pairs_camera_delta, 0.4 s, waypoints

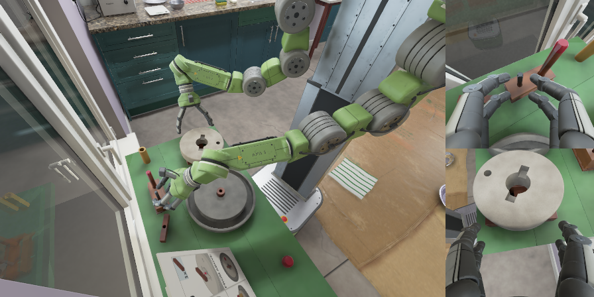R -123 -97 892, 19 94 28, -94 25 -23, 126, tips 18 -74 147, 18 74 147, -18 74 147, -18 -74 147. L -199 154 663, -71 45 54, 0 -76 65, 32, tips 18 24 146, 18 -24 147, -18 -24 147, -18 24 147. Base. Camera 672, 1 -65 -76

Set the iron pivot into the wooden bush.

R: position x=+0 y=+0 z=+0 | L: position x=-1 y=+1 z=+3 rotation rx=-0.2 ry=-0.5 rz=+0.5 grip=-4 thumb thumb_x=+0 thumb_y=-2 thumb_z=+0 index index_x=+0 index_y=+3 index_z=+0 middle middle_x=+0 middle_y=+3 middle_z=+0 ring ring_x=+0 ring_y=-3 ring_z=+0 | base forward=+0 left=+0 turn_left=+0.0
